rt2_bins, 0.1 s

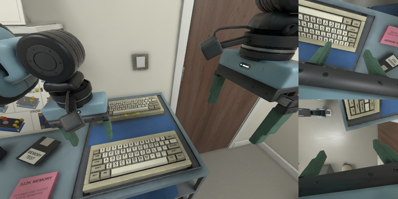R 388 -175 232, 0 0 -100, 97 22 0, 110. L 398 149 143, 0 0 -100, -23 97 0, 75. Camera 199 0 401, 82 0 -57, 0 -100 0

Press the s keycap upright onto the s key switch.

0 128 128 128 128 128 128 1 127 129 129 128 128 128 0
